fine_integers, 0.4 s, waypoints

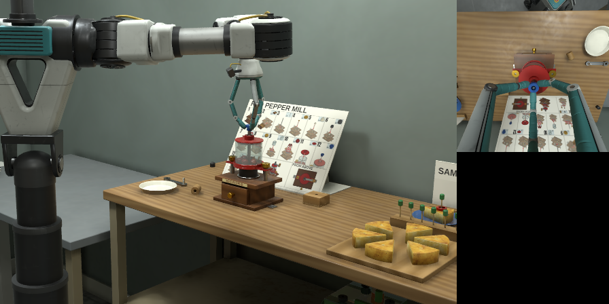R 340 -563 240, 2 -4 -100, 95 30 1, 18, tips 0 -14 199, 14 9 199, -13 8 199. Base. Camera -1521 -477 566, 98 -1 -21, -1 -100 1
33992,-56325,24047,18364,24978,-351,1795,0,-1400,19878,1434,858,19920,-1295,837,19855,0,0,0

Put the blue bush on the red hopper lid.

34009,-56162,23022,18363,24976,-352,356,100,-597,19650,-49,116,19412,-111,203,19465,-16,21,-2
